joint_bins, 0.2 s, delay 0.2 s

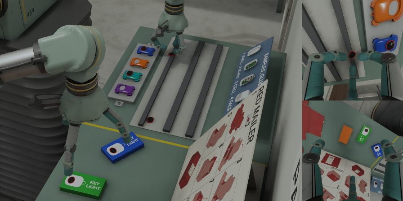R joints 114 64 -99 96 -123 126 78, 464 -410 221, 0 0 -100, 0 100 0, 142, tips 0 -82 147, 71 41 147, -71 41 147. L joints 103 46 -123 117 -114 77 -112, 434 238 19, 0 0 -100, -93 -36 0, 30, tips 0 24 133, 20 -12 132, -20 -11 132. Torso joints 293. Camera 821 -1009 946, -26 70 -66, 93 36 2

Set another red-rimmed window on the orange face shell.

128 128 128 128 128 128 128 255 128 128 128 128 128 128 128 128 128 124 127 129 127 126 127 136 55 128 128 128 128 128 128 128 128 128 128
